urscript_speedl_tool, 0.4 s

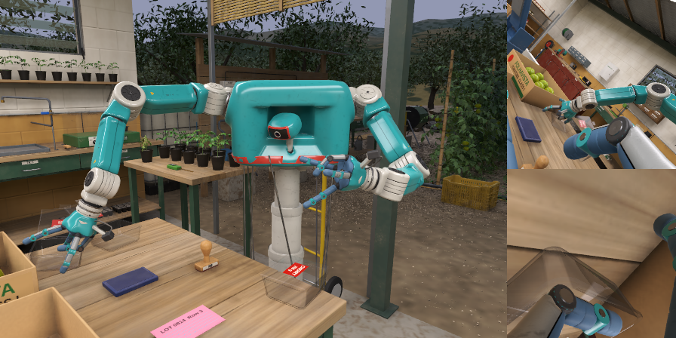R -491 411 855, -45 87 -21, -78 -50 -39, 63, tips 0 20 98, 67 0 123, 0 96 108, -68 0 123. L 138 163 816, -95 -26 -17, 26 -96 5, 66, tips 0 -18 103, 82 0 118, 0 -97 107, -82 0 118. Camera 451, 0 21 98, 100 0 0

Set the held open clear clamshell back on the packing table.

speedl(in_tool([0.006, 0.016, -0.054, 0.00, -0.13, 0.00]), a=5) # right
rq_move(131) # right
set_thumb([0.000, 0.011, -0.005]) # right
set_index([0.000, 0.000, 0.000]) # right
set_middle([0.000, 0.000, 0.000]) # right
set_ring([0.000, 0.000, 0.000]) # right
speedl(in_tool([-0.007, -0.019, -0.008, 0.17, -0.27, 0.35]), a=5) # left
rq_move(132) # left
set_thumb([0.000, -0.007, -0.026]) # left
set_index([0.000, 0.000, 0.000]) # left
set_middle([0.000, 0.000, 0.000]) # left
set_ring([0.000, 0.000, 0.000]) # left
